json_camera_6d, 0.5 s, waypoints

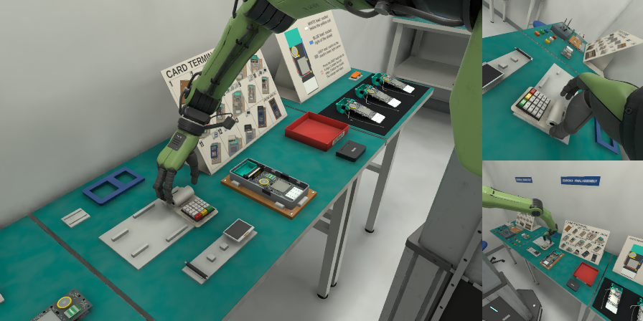R -144 67 905, -1 82 57, -63 43 -64, 71, tips 15 4 124, 23 90 125, 6 90 125, -10 40 66. Base. Camera 1443, 0 -82 -57
{"arm": {"position": [-0.144, 0.067, 0.905], "rotation": [0.776, 0.365, -0.514, -0.631, 0.435, -0.643], "gripper": 0.071, "thumb": [0.015, 0.004, 0.124], "index": [0.023, 0.090, 0.125], "middle": [0.006, 0.090, 0.125], "ring": [-0.010, 0.040, 0.066]}, "base": [0.000, 0.000, 0.000]}

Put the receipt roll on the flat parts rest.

{"arm": {"position": [-0.144, 0.082, 0.916], "rotation": [0.776, 0.365, -0.514, -0.631, 0.435, -0.643], "gripper": 0.072, "thumb": [0.015, 0.003, 0.124], "index": [0.023, 0.090, 0.125], "middle": [0.006, 0.090, 0.125], "ring": [-0.010, 0.040, 0.066]}, "base": [0.000, 0.000, 0.000]}
